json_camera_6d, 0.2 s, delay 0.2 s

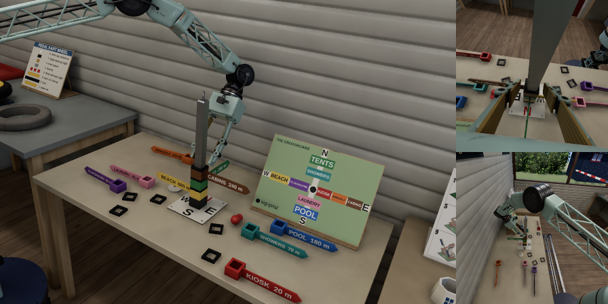R -88 14 1370, -40 91 -14, -84 -30 45, 66. Camera 839, 8 -89 -44
{"arm": {"position": [-0.088, 0.014, 1.370], "rotation": [-0.365, -0.300, -0.882, -0.841, -0.299, 0.450], "gripper": 0.066}}

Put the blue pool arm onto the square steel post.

{"arm": {"position": [-0.033, -0.029, 1.374], "rotation": [-0.435, -0.063, -0.898, -0.846, -0.313, 0.432], "gripper": 0.066}}
